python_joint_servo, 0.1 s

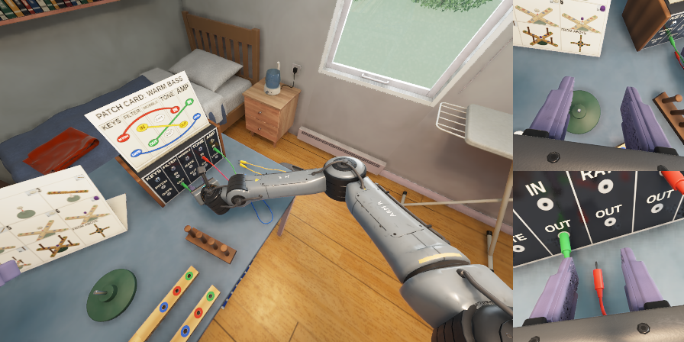R joints 70 25 -94 88 -19 -49 -76, 670 -18 70, 81 19 -56, 23 -97 0, 46. L joints 137 77 -103 133 -81 0 -39, 459 328 355, 64 -8 -77, -12 -99 0, 50. Torso joints 683. Base. Camera 224 -36 687, 51 -29 -81, -49 -87 0
right.servo_j([1.230, 0.433, -1.642, 1.535, -0.335, -0.861, -1.333])
right.gripper.move(0.046)
left.servo_j([2.396, 1.335, -1.801, 2.321, -1.409, -0.002, -0.680])
left.gripper.move(0.050)
torso.move(0.683)
base.move(0.000, 0.000, 0.000)

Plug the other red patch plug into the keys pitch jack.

right.servo_j([1.228, 0.428, -1.662, 1.511, -0.301, -0.844, -1.347])
right.gripper.move(0.022)
